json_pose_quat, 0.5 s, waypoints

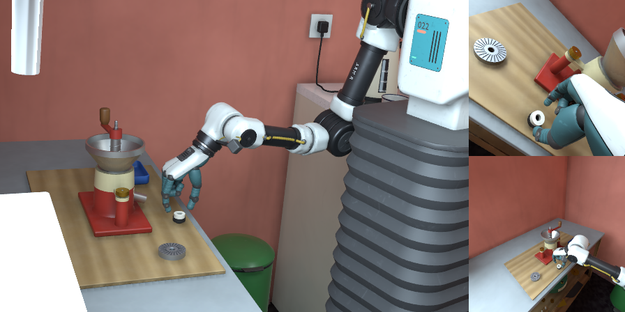R 466 -312 52, 0 -1 -100, 99 -16 0, 24, tips 15 20 125, 16 74 126, 6 44 74, -10 41 65, -21 40 59. Base. Camera 1273 969 714, -56 -76 -33, -82 57 8
{"arm": {"position": [0.466, -0.312, 0.052], "rotation": [0.003, 0.761, 0.649, -0.001], "gripper": 0.024, "thumb": [0.015, 0.020, 0.125], "index": [0.016, 0.074, 0.126], "middle": [0.006, 0.044, 0.074], "ring": [-0.010, 0.041, 0.065], "little": [-0.021, 0.040, 0.059]}, "base": [0.000, 0.000, 0.000]}

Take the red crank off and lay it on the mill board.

{"arm": {"position": [0.466, -0.312, 0.057], "rotation": [0.002, 0.761, 0.649, -0.002], "gripper": 0.031, "thumb": [0.015, 0.013, 0.126], "index": [0.017, 0.083, 0.127], "middle": [0.005, 0.045, 0.086], "ring": [-0.010, 0.040, 0.066], "little": [-0.021, 0.039, 0.059]}}
